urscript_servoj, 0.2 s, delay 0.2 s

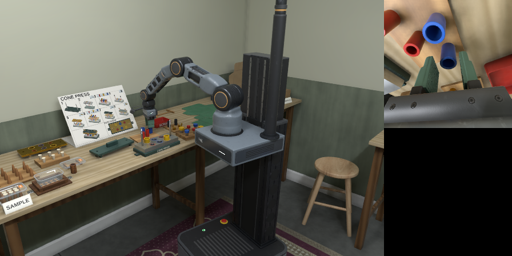R joints 74 63 68 0 49 -67, 216 -551 64, -1 0 -100, -13 -99 0, 36. Torso joints 547. Base. Camera 973 1133 733, -50 -79 -35, -85 53 -1
servoj([1.2926, 1.1015, 1.1818, -0.0059, 0.8618, -1.1618])
rq_move(156)
set_torso([0.547])
set_base([0.000, 0.000, 0.0000])

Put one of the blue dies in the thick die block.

servoj([1.2928, 1.1300, 1.1715, -0.0058, 0.8409, -1.1620])
set_base([0.000, 0.000, 0.0002])
